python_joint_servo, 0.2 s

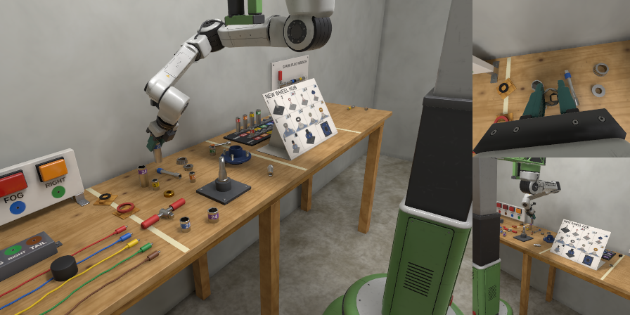R joints 4 91 -116 104 -136 77 114, 778 280 154, 63 1 -77, 1 -100 0, 28. Torso joints 579. Base. Camera -151 941 567, 59 -71 -40, -78 -62 -5
arm.servo_j([0.073, 1.581, -2.018, 1.817, -2.368, 1.345, 1.985])
arm.gripper.move(0.028)
torso.move(0.579)
base.move(0.000, 0.000, 0.000)

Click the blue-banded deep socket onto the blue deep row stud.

arm.servo_j([0.169, 1.590, -2.040, 1.858, -2.366, 1.376, 2.055])
arm.gripper.move(0.000)
torso.move(0.583)
